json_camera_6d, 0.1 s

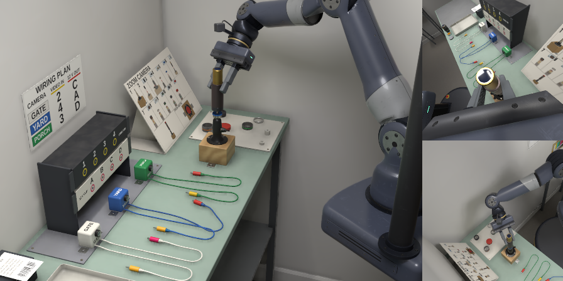R 18 -148 1692, -43 89 -13, -78 -30 55, 33. Camera 912, 0 -87 -49
{"arm": {"position": [0.018, -0.148, 1.692], "rotation": [-0.450, -0.337, -0.827, -0.781, -0.299, 0.548], "gripper": 0.033}}

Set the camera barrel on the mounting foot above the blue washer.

{"arm": {"position": [0.018, -0.145, 1.693], "rotation": [-0.450, -0.338, -0.826, -0.781, -0.299, 0.548], "gripper": 0.028}}
